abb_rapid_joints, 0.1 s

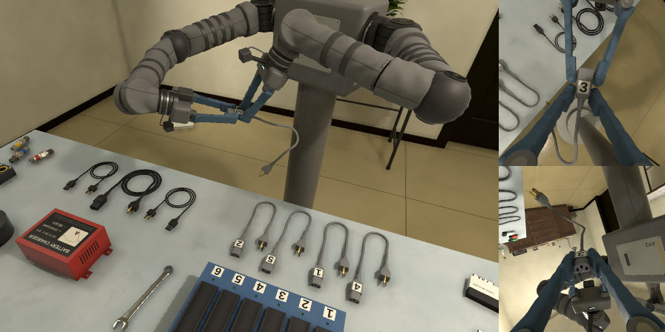R joints 79 19 -83 60 -75 130 -134, 466 -4 258, -79 55 -28, -60 -78 17, 24. L joints 88 38 -77 129 -127 92 -152, 436 19 257, 26 -39 -88, -60 -78 17, 24. Camera 1011 527 667, -60 -51 -61, -66 75 3
T_ROB_R: MoveAbsJ [78.5,19.2,-83.1,60.0,-75.2,130.1,-133.8], vmax, fine, tool0;
T_ROB_R: g_MoveTo 24.3;
T_ROB_L: MoveAbsJ [88.2,38.1,-76.6,128.9,-126.9,92.4,-151.5], vmax, fine, tool0;
T_ROB_L: g_MoveTo 24.2;

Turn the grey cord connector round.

T_ROB_R: MoveAbsJ [78.6,19.1,-83.0,59.9,-75.2,130.1,-133.8], vmax, fine, tool0;
T_ROB_R: g_MoveTo 0.0;
T_ROB_L: MoveAbsJ [88.2,38.0,-76.6,129.0,-126.9,92.5,-151.3], vmax, fine, tool0;
T_ROB_L: g_MoveTo 58.4;
